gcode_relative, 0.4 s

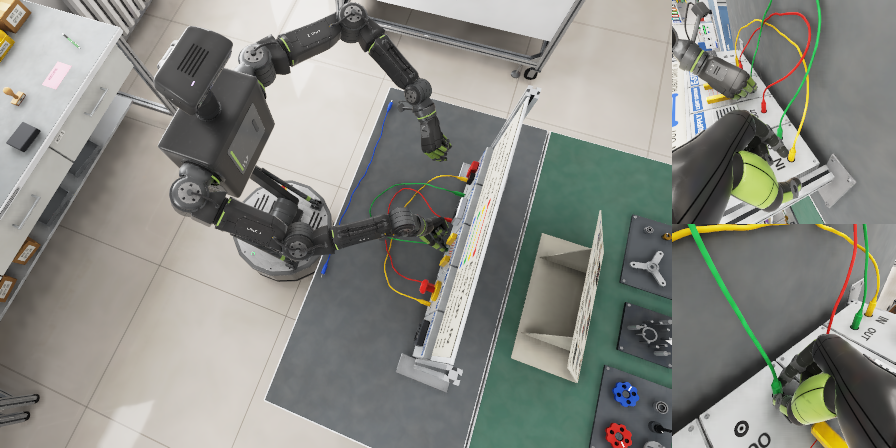R 725 -37 75, 78 -32 -54, 0 86 -51, 0, tips 12 37 124, 17 57 126, 7 45 63, -11 43 56, -22 42 51. L 641 261 117, 77 11 -63, 0 99 17, 16, tips 15 -25 124, 15 -68 125, 7 -44 74, -10 -40 66, -21 -39 60. Base. Camera 605 -412 1290, -17 26 -95, 93 36 -7

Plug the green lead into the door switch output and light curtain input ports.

T1 G91 G1 X-8.8 Y-0.3 Z-2.9
T1 M100 (thumb) -7.2 -33.1 16.2
T1 M100 (index) -5.1 31.6 17.5
T2 G91 G1 X-3.4 Y1.6 Z1.8 A-0.4 B-0.3 C4.0 S15.8
